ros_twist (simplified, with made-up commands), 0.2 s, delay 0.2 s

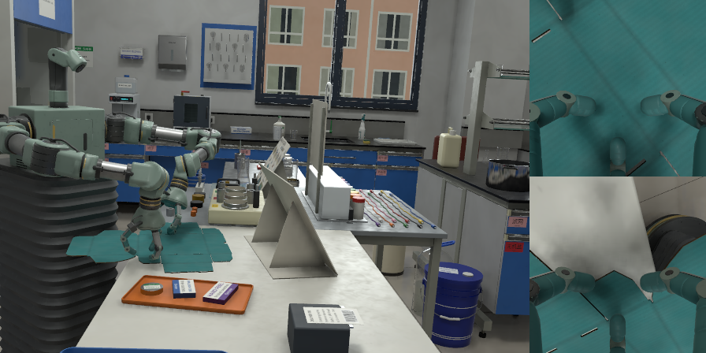R 577 -67 875, -14 3 -99, -97 17 14, 52, tips 0 -34 135, 29 17 135, -29 17 135. L 454 116 883, 11 -49 -86, -75 -62 25, 51, tips 0 34 135, 29 -17 135, -29 -17 135. Base. Camera 1753 -1064 1389, -59 79 -17, 79 61 5

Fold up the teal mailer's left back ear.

right_twist: {linear: {x: 0.000, y: 0.000, z: 0.000}, angular: {x: 0.00, y: 0.00, z: 0.00}}
right_gripper: {position: 0.052}
right_thumb: {thumb_x: 0.000, thumb_y: 0.000, thumb_z: 0.000}
right_index: {index_x: 0.000, index_y: 0.000, index_z: 0.000}
right_middle: {middle_x: 0.000, middle_y: 0.000, middle_z: 0.000}
left_twist: {linear: {x: 0.000, y: 0.001, z: -0.028}, angular: {x: 0.00, y: 0.00, z: 0.00}}
left_gripper: {position: 0.052}
left_thumb: {thumb_x: 0.000, thumb_y: 0.000, thumb_z: 0.000}
left_index: {index_x: 0.000, index_y: 0.000, index_z: 0.000}
left_middle: {middle_x: 0.000, middle_y: 0.000, middle_z: 0.000}
cmd_vel: {linear: {x: 0.000, y: 0.000}, angular: {z: 0.00}}
